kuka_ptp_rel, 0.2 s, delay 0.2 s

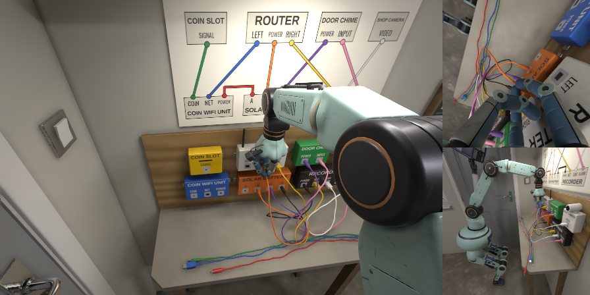R joints 2 21 74 0 72 -1, 542 -15 986, 2 -1 -100, 100 0 2, 12, tips 0 28 102, 6 3 145, -6 3 145. Torso joints 159. Base. Head -8 34. Camera 69 198 1428, 82 -11 -56, -13 -99 0

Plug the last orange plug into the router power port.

PTP_REL {A1 0.11, A2 -3.08, A3 4.99, A4 0.34, A5 -6.57, A6 -0.67}
GRIP(21.0)
